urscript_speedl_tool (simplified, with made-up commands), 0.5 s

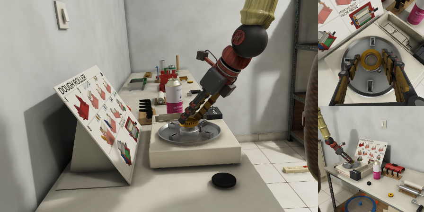R 78 250 770, -49 77 41, 65 0 76, 56. Base. Camera 371, -2 27 96, 100 7 0

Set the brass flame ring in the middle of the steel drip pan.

speedl(in_tool([0.000, -0.001, 0.003, 0.00, 0.00, 0.00]), a=5)
rq_move(164)
set_base([0.000, 0.000, 0.000])
